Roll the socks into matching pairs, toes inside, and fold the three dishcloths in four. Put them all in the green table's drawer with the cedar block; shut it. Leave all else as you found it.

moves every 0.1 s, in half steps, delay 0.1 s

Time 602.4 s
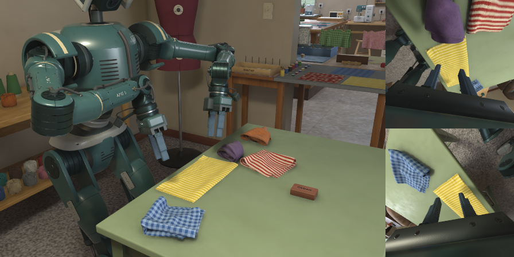C521 R477616496527595483460528587043e425562439 L518615536489594468544476413043e531564628

hold
hold
L503500501
hold
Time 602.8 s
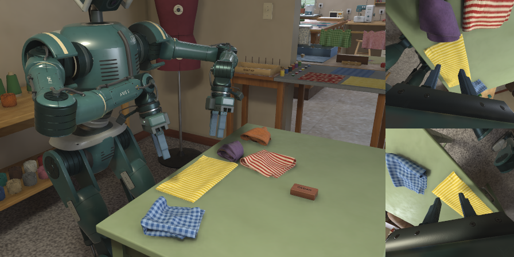C521 R477616497526595484462525589043e425562440 L518614535488595470541477412043e532564626

R500502500500502500503 L502502499500502500503
R504504507503512501500 L497504492503512501500
R509510513506524501500 L493508483506524501504
R514512517508530502500 L495512474507530500500
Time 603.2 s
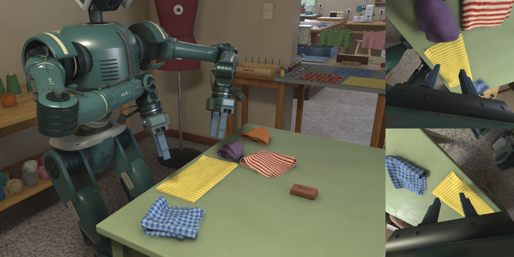C521 R478617498525596484470524592046e428564441 L518615533485595473533479408047e533565623

R516514521509530503504 L495514470507530500500
R519516526509530503500 L494516466507530500500
R521518529508530502500 L494516461507532500505
R523520531508530502500 L494518458507532500500
